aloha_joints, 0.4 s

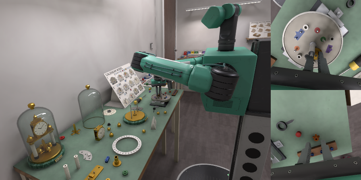R joints 46 76 -51 120 -96 95 -128, 430 -407 891, -12 2 -99, -18 -98 1, 27. L joints 101 -12 -108 82 -76 72 31, 476 -202 909, 0 0 -100, 86 52 0, 11. Torso joints 606. Base. Camera 110 935 1383, 42 -84 -34, -90 -42 -7
[1.757, -0.203, -1.892, 1.436, -1.331, 1.250, 0.541, 0.10, 0.799, 1.329, -0.896, 2.101, -1.668, 1.665, -2.242, 0.24, 0.606, 0.000, 0.000, 0.000]

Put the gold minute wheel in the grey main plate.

[1.753, -0.203, -1.895, 1.434, -1.333, 1.248, 0.540, 0.00, 0.799, 1.329, -0.896, 2.101, -1.668, 1.665, -2.242, 0.24, 0.606, 0.000, 0.000, 0.000]
